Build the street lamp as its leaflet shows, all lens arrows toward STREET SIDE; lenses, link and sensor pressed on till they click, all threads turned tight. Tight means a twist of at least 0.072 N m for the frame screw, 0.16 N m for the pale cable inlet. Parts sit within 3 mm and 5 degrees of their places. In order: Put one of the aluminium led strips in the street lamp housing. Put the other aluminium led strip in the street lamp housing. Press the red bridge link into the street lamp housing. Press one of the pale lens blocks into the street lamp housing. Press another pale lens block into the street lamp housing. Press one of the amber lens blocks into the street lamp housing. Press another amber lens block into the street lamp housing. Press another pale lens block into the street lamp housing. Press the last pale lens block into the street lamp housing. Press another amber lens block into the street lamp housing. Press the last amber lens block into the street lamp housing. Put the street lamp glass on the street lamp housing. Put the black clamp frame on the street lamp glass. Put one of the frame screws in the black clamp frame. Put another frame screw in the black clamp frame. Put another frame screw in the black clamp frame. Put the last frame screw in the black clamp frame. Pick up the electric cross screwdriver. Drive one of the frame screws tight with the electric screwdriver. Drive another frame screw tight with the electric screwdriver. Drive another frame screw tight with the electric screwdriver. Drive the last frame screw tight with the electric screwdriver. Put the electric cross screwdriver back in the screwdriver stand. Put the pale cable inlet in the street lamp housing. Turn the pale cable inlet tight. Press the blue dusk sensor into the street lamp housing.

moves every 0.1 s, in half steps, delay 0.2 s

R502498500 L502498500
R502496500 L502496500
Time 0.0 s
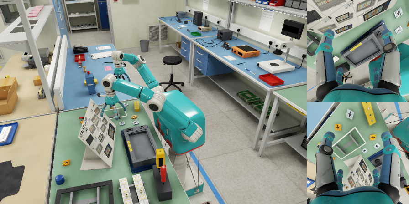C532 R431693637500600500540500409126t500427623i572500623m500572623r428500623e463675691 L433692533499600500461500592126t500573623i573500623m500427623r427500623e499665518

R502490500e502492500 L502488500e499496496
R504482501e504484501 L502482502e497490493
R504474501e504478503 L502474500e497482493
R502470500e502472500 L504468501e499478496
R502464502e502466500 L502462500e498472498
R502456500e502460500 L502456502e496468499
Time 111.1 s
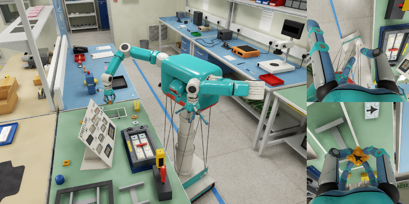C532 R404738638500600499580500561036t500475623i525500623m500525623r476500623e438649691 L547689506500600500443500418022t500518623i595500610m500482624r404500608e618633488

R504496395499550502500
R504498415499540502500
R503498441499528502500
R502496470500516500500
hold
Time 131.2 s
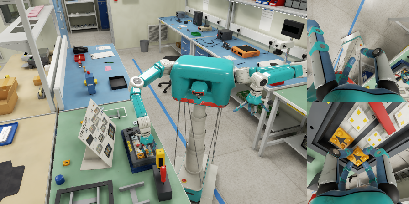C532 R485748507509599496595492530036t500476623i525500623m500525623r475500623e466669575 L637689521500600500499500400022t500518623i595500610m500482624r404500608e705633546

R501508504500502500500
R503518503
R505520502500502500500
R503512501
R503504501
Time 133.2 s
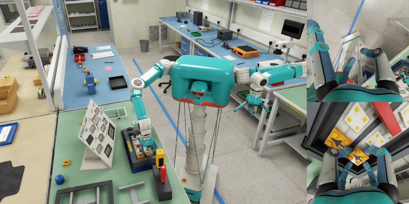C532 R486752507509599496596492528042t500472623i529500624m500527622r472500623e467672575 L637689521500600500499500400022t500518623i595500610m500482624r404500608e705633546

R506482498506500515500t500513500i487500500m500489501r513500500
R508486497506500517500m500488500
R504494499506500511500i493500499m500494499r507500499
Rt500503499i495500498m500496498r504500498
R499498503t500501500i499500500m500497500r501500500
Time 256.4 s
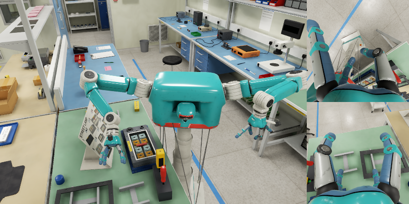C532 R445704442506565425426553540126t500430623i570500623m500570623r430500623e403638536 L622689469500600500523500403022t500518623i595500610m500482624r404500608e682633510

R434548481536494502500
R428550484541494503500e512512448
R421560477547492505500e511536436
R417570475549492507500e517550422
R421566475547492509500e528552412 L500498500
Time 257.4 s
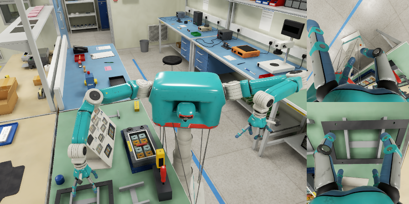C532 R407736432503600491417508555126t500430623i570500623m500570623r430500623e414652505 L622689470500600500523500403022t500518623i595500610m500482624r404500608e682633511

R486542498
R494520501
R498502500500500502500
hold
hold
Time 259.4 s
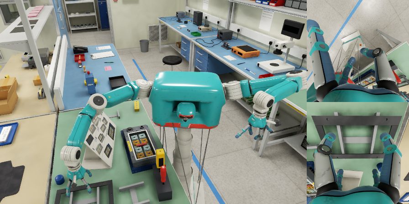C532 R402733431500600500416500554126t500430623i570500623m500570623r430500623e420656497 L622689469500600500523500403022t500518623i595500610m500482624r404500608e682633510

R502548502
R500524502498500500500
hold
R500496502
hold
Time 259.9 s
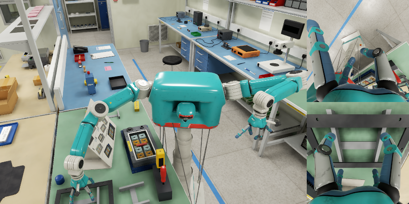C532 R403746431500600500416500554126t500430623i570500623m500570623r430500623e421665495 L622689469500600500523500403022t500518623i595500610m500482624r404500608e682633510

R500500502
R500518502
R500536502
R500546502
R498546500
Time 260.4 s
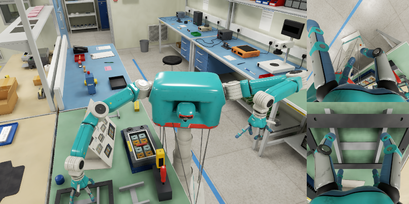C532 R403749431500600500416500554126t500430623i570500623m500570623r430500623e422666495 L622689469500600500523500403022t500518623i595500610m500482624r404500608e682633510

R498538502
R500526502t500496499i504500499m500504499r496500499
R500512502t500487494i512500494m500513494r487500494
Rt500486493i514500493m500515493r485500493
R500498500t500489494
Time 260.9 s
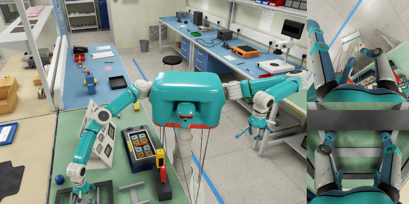C532 R403759431500600500416500554126t500428623i571500623m500571623r429500623e425675493 L622689469500600500523500403022t500518623i595500610m500482624r404500608e682633510

Ri507500496
Rt500491495i509500495m500509495r491500495
Rt500490494i510500494m500510494r489500494
Rt500489493i511500493m500511493r488500493
Rt500488492i513500492m500513492r487500492
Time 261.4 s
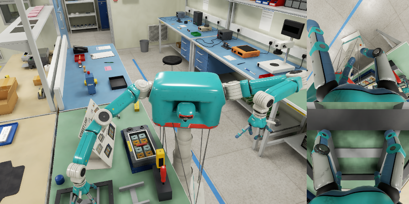C532 R403759431500600500416500554126t500422619i578500620m500578620r423500620e425676493 L622689469500600500523500403022t500518623i595500610m500482624r404500608e682633510

Rt500487492i514500491m500514491r485500491
Rt500486491i515500491m500515490r484500490
Ri516500489m500516489r483500489
Ri518500488m500517488r481500487
Ri519500488m500519488r480500487
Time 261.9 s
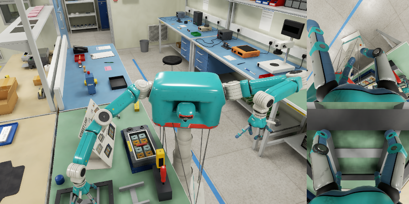C532 R403759431501600500416500554126t500422618i578500619m500578619r423500620e426676493 L622689469500600500523500403022t500518623i595500610m500482624r404500608e682633510

Ri520500487m500520487r479500486
R500496502500500502500t500486492i521500486m500521486r478500484
Rt500486493i522500485m500522485r477500484
Ri523500484m500523484r475500482
Rt500487493i524500482m500524482r474500481
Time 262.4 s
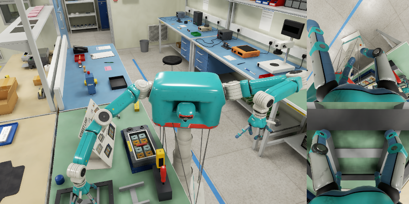C532 R403759431500600500416500554126t500422618i578500619m500578619r423500619e426676493 L622689469500600500523500403022t500518623i595500610m500482624r404500608e682633510

Ri525500482m500525482r473500480
Ri527500480m500526480r472500478
Ri528500479m500527479r471500475
Rt500486492i529500477m500528477r470500473
Ri530500474m500529474r469500471
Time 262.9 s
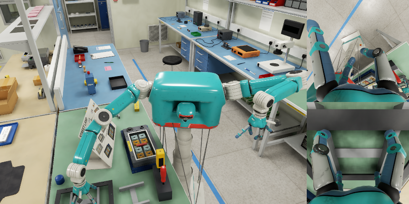C532 R403759431501600500416501554126t500422619i578500620m500578620r423500622e425676493 L622689469500600500523500403022t500518623i595500610m500482624r404500608e682633510

Ri531500473m500530472r470500471
Ri532500471m500531470r471500472
Ri533500469m500532470r473500474
Ri533500469m500530471r474500475
Ri532500470m500529473r476500477
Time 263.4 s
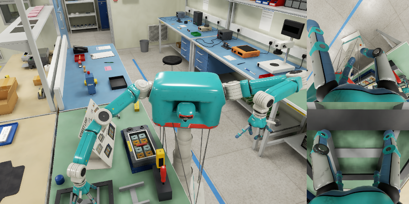C532 R403759431500600500416500554126t500422619i577500622m500578622r423500622e425676493 L622689469500600500523500403022t500518623i595500610m500482624r404500608e682633510

Ri531500471m500527474r478500477
Ri530500472m500526475r479500478
Ri528500473m500524476r481500479
Ri527500474m500523477r481500479
Ri526500475m500521478r481500479
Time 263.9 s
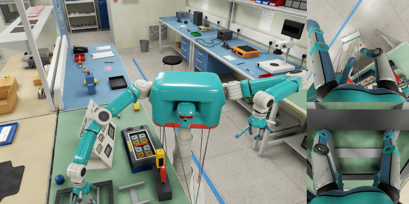C532 R403759431500600500416500554126t500422619i577500622m500577622r423500622e425676493 L622689469500600500523500403022t500518623i595500610m500482624r404500608e682633510

Ri524500476m500519479r481500479
Ri523500477m500518479r481500479
Ri521500478m500518479r481500479
Ri519500479m500519479r481500479
Ri519500479m500519479r481500479
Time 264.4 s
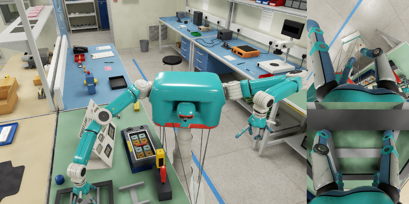C532 R403759431500600500416500554126t500422619i577500622m500577622r423500622e425676493 L622689469500600500523500403022t500518623i595500610m500482624r404500608e682633510

Ri519500479m500519479r481500479
Ri519500479m500519479r481500479
Ri519500479m500519479r481500479
Rt500486492i519500479m500519479r481500479
Ri519500479m500519479r481500479
Ri519500479m500519479r481500479
Ri519500479m500519479r481500479
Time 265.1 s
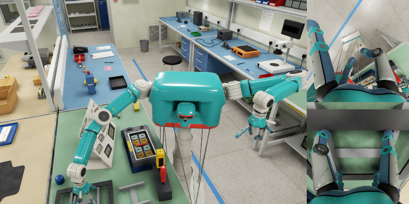C532 R403759431500600500416500554126t500422619i577500622m500577622r423500622e425676493 L622689469500600500523500403022t500518623i595500610m500482624r404500608e682633510

Ri519500479m500519479r481500479
Ri519500479m500519479r481500479
Ri519500479m500519479r481500479
R500496502i519500479m500519479r481500479
R500492502i519500479m500519479r481500479
R500488502t500487492i519500479m500519479r481500479
R500482500i519500479m500519479r481500479
R500478500t500487493i519500479m500519479r481500479
R502472502500498500500i519500479m500519479r481500479
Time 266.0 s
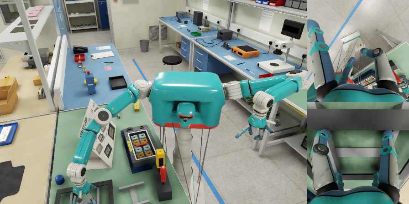C532 R403758431500600500416500554126t500422619i577500622m500577622r423500622e425675493 L622689469500600500523500403022t500518623i595500610m500482624r404500608e682633510

R507458507500490500500i519500479m500519479r481500479e485452508
R513442511500480500500t500488493i519500479m500519479r481500479e478438517
R524434517500468500500i519500479m500519479r481500479e473436525 Le500500500
R530432521500458498500t500488493i519500479m500519479r481500479e473434531
R533434523502456498500i519500479m500519479r481500479e477444531
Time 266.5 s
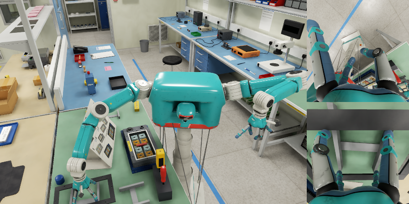C532 R405749432500600500411500545126t500422619i577500622m500577622r423500622e422666495 L622689469500600500523500403022t500518623i595500610m500482624r404500608e682633510

R532434521502456500500i519500479m500519479r481500479e483448528
R532434521500456500500i519500479m500519479r481500479
R533434523500456500500i519500479m500519479r481500479
R533434523502456500500t500489494i519500479m500519479r481500479 L500498504
R534434520502456498500i519500479m500519479r481500479
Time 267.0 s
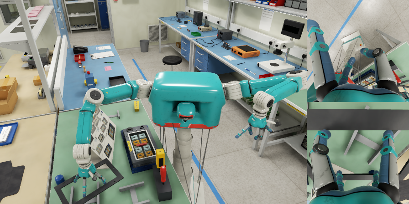C532 R413734437500600500400500509126t500422619i577500622m500577622r423500622e416650503 L622689469500600500523500403022t500518623i595500610m500482624r404500608e682633510

R534434520500456498500i519500479m500519479r481500479
R532436521500456500500i519500479m500519479r481500479
R535438522500456500500i519500479m500519479r481500479
R537444524502456500500i519500479m500519479r481500479
R541450526502456500500i519500479m500519479r481500479
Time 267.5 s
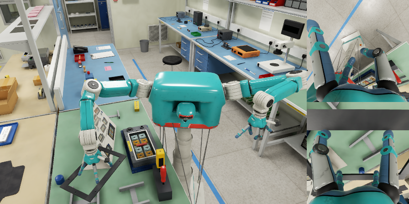C532 R422716443500600500407500463126t500422619i577500622m500577622r423500622e413641511 L622689470500600500523500403022t500518623i595500610m500482624r404500608e682633510

R543456527500456498500t500490494i519500479m500519479r481500479
R548466531500456498500t500490495i519500479m500519479r481500479e498478518
R552474534500458500500i519500479m500519479r481500479
R556482536500458500500i519500479m500519479r481500479
R558486536502456500500t500491495i519500479m500519479r481500479
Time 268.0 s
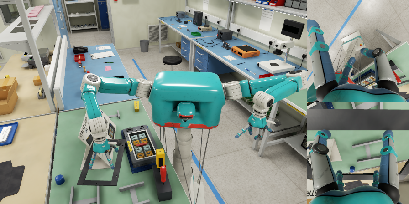C532 R434705450500600500430500428126t500422619i577500622m500577622r423500622e411635517 L622689470500600500523500403022t500518623i595500610m500482624r404500608e682633510

R559492538502456500500i519500479m500519479r481500479
R563496539500456500500i519500479m500519479r481500479
R563496541500456498500i519500479m500518479r481500479
R563494541500456498500i519500479m500519479r481500479
R561494540500456500500i519500479m500519479r481500479
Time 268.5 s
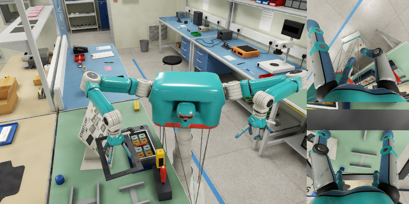C532 R450704460500600500465500406126t500422619i577500622m500577622r423500622e411633519 L622689469500600500523500403022t500518623i595500610m500482624r404500608e682633510

R563494539500456500500t500492496i519500479m500519479r481500479e513488489
R563496539502456500500i519500479m500519479r481500479e513486487
R563496541502454500500i519500479m500519479r481500479e514490482
R561496540500456498500i519500479m500518479r482500479e516492480
R561496540500458498500i519500479m500518479r482500479
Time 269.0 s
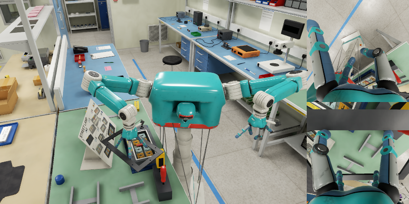C532 R466704471499600500506500400126t500422619i577500622m500577622r423500622e413631517 L622689470500600500523500403022t500518623i595500610m500482624r404500608e682633510

R554494536500462500500i519500479m500519479r481500479
R543496529502468500500t500493496i519500479m500519479r481500479
R524496515502482500500t500493497i519500479m500519479r481500479
Ri519500479m500518479r482500479
Ri519500479m500518479r482500479
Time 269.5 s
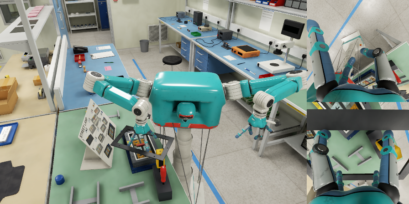C532 R480704480500600501540501409126t500422619i577500622m500577622r423500622e418629511 L622689470500600500523500403022t500518623i595500610m500482624r404500608e682633511

Ri519500479m500518479r482500479
Rt500494497i519500479m500518479r482500479
Ri519500479m500518479r482500479
Ri519500479m500518479r482500479 B500500498
Ri519500479m500518479r482500479 B499500496
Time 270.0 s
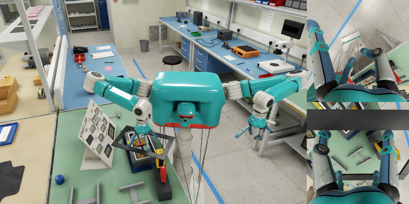C532 R480704480500600501541501409126t500422619i577500622m500577622r423500622e418629510 L622689470500600500523500403022t500518623i595500610m500482624r404500608e682633511

Ri519500479m500518479r482500479 B499500492
Ri519500479m500518479r482500479 B498500489
Ri519500479m500518479r482500479 B498500487
Ri519500479m500518479r482500479 B498499485
Ri519500479m500518479r482500479 B497499483
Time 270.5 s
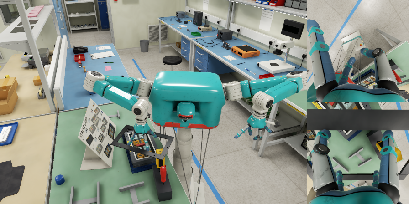C532 R479704481500600501539501408126t500422619i577500622m500577622r423500622e418629513 L621689468500600500522500402022t500518623i595500610m500482624r404500608e681633509

Ri519500479m500518479r482500479 B497498482
Ri519500479m500518479r482500479 B497497482
Ri519500479m500518479r482500479 B497497482
Ri519500479m500518479r482500479 B497496481
Ri519500479m500518479r482500479 B497495481
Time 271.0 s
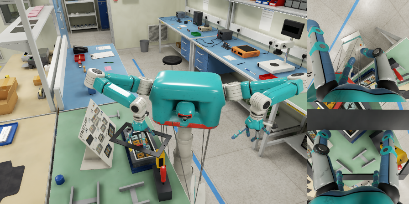C532 R476704487500600501534501406126t500422619i577500622m500577622r423500622e417629521 L617689466500600500516500401022t500518623i595500610m500482624r404500608e680633503

Ri519500479m500518479r482500479 B497495482
Ri519500479m500518479r482500479 B497494483
Ri519500479m500518479r482500479 B498494484
Ri519500479m500518479r482500479 B499493485
Rt500494496i519500479m500518479r482500479 B500493489
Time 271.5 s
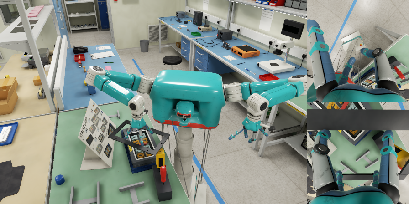C532 R474704492500600501529501404126t500422619i577500622m500577622r423500622e416629529 L613689464500600500511500401022t500518623i595500610m500482624r404500608e678633497

Ri519500479m500518479r482500479 B501492492
Ri519500479m500518479r482500479
Rt500494497i519500479m500518480r482500480 B501491496
Ri519500479m500518480r482500480 B501491495
Rt500495498i519500479m500518480r482500480 B501491492
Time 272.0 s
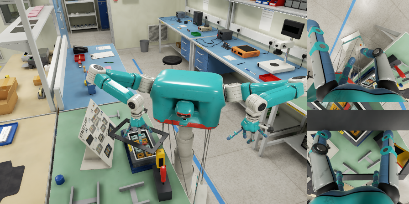C532 R472704494500600501526501403126t500423618i577500623m500577622r422500622e416629534 L611689463500600500508500400022t500518623i595500610m500482624r404500608e676633494

R501496502i519500479m500518480r482500480 B500491490
Ri519500479m500518480r482500480 B499491487
Ri519500479m500518480r482500480 B499491483
Rt500496499i519500479m500518480r482500480 B499490481
Ri519500479m500518480r482500480 B499490480
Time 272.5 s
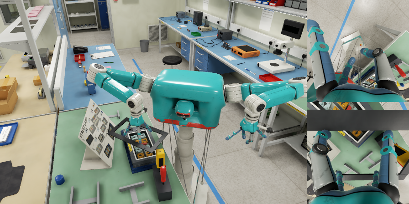C532 R471704497500600501524501403126t500423619i577500623m500578622r422500622e416629538 L609689462500600500506500400022t500518623i595500610m500482624r404500608e676633492

Ri519500479m500518480r482500480 L498498501 B499489478
Rt500496498i519500479m500518480r483500480 B499489478
Ri519500479m500518480r483500480 B498488479
Ri519500479m500518480r483500480 B498487479
R501494504i520500479m500518480r483500480 B499487478
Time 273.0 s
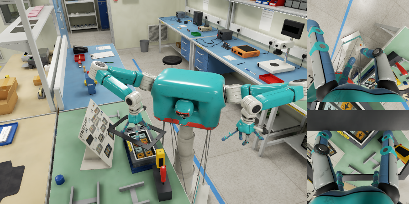C532 R469704503500600501518501402126t500424619i576500623m500578622r421500621e416629546 L604689459500600500500500400022t500518623i595500610m500482624r404500608e672633485

Ri520500479m500518480r484500481 B499486481
R500496500i520500479m500518480r484500481 L502498499 B499485485
Ri520500479m500518480r484500481 B499485486
Ri520500479m500518480r484500481 B500484490
Ri520500479m500518480r484500481 B500484493
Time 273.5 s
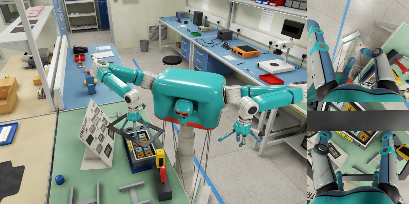C532 R467704508500600501513501401126t500424620i576500623m500578622r421500621e417629555 L600689457500600500494500400022t500518623i595500610m500482624r404500608e669633480

Ri520500479m500518480r484500481
Ri520500479m500518480r484500481 B500483497
Ri520500479m500518480r484500481 B500483495
Ri520500479m500518480r484500481 B500483492
Ri520500479m500518480r484500481 L500496504 B499483489
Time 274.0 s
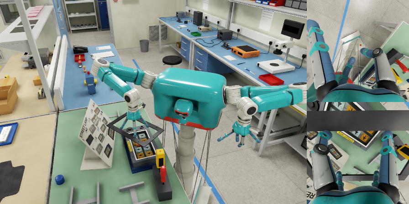C532 R467704510500600501511501401126t500424620i576500623m500578622r421500621e417629557 L599689457500600500493500400022t500518623i595500610m500482624r404500608e668633478

Rt500494497i520500479m500518480r484500481 B498483487
Ri520500479m500518480r484500481 B498483482
Ri520500479m500518480r484500481 L501498502 B498482479
R498496501i520500479m500518480r484500481 B498482479
Ri520500479m500518480r484500481 B498481478
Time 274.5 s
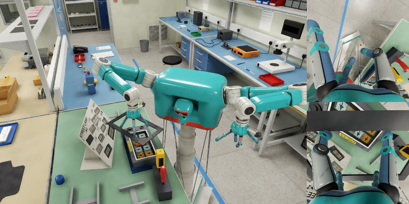C532 R466703513500600501507501400126t500424619i576500623m500578622r421500621e418629562 L596689456500600500489500401022t500518623i595500610m500482624r404500608e666633475

Ri520500479m500518480r484500481 B497480477
R502496504i520500479m500518480r484500481 B497480478
Ri520500479m500518480r484500481 B497479475
Ri520500479m500518480r484500481 B497479478
Ri520500479m500518480r484500481 B498478479
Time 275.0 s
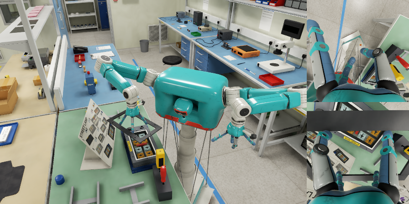C532 R464703520500600501501501400126t500424619i576500623m500578622r421500621e419629571 L590689454500600500483500401022t500518623i595500610m500482624r404500608e662633469

Ri520500479m500518480r484500481 B498478481
Ri520500479m500518480r484500481 B498477488
Ri520500479m500518480r484500481 B498476489
Ri520500479m500518480r484500481 B499476491
Ri520500479m500518480r484500481
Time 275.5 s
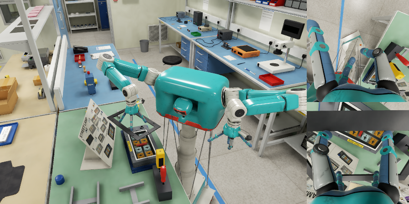C532 R463704524500600501496501400126t500424619i576500623m500578622r421500621e421629578 L586689453500600500478500402022t500518623i595500610m500482624r404500608e658633464

Ri520500479m500518480r484500481 B499475498
Ri520500479m500518480r484500481 B498475498
Rt500494498i520500479m500518480r484500481 B498475495
Ri520500479m500518480r484500481 B498475490
Ri520500479m500518480r484500481 B498475487
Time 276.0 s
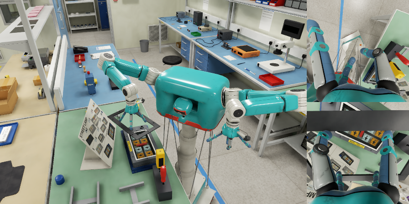C532 R463704526500600501495501400126t500424619i576500623m500578622r421500621e422629581 L585689452500600500477500403022t500518623i595500610m500482624r404500608e656633462

Ri520500479m500518480r484500481 B497474484
Rt500494497i520500479m500518480r484500481 B497474483
Ri520500479m500518480r484500481 B496474478
Rt500493497i520500479m500518480r484500481 B496473478
Ri520500479m500518480r484500481 B496473474
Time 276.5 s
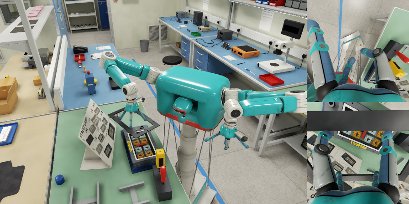C532 R462703530500600501491501400126t500424620i576500623m500578622r421500621e423629586 L581689452500600500473500404022t500518623i595500610m500482624r404500608e654633459

Rt500493497i520500479m500518480r484500481 B496472475
Ri520500479m500518480r484500481 B496472476
Rt500493496i520500479m500518480r484500481 B496471475
Rt500492496i520500479m500518480r484500481 B496470478
Ri520500479m500518480r484500481 B497470480
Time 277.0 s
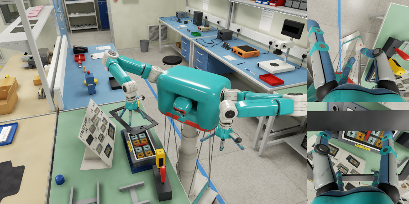C532 R462704536500600501485501401126t500424620i576500623m500578622r421500621e426629594 L576689451500600500467500405022t500518623i595500610m500482624r404500608e649633454

Rt500492496i520500479m500518480r484500481 B497469481
Ri520500479m500518480r484500481 B497468488
Ri520500479m500518480r484500481 L501498502 B497468490
Ri520500479m500518480r484500481 B497468492
Ri520500479m500518480r484500481
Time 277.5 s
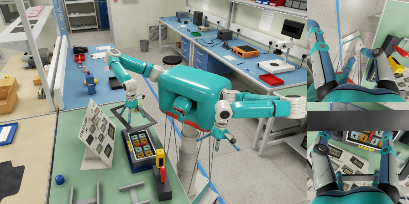C532 R461704541500600501480501402126t500424620i576500623m500578622r421500621e429629601 L571689450500600500463500407022t500518623i595500610m500482624r404500608e644633449

Ri520500479m500518480r484500481 B498467495
Ri520500479m500518480r484500481 B498467495
Ri520500479m500518480r484500481 B497466495
Ri520500479m500518480r484500481 B496466492
Ri520500479m500518480r484500481 B496466486
